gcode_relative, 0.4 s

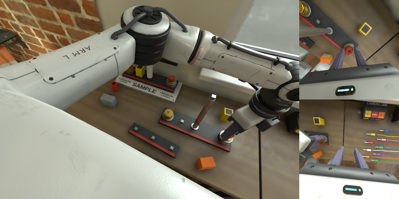R 430 -299 168, 0 0 -100, 0 -100 0, 42. L 425 -128 63, 0 0 -100, 80 -60 0, 40. Base. Head 28 54. Camera 135 34 514, 52 28 -81, 47 -88 0

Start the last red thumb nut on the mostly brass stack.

T2 G91 G1 X10.5 Y5.7 Z26.0 A0.0 B0.0 C0.0 S44.6
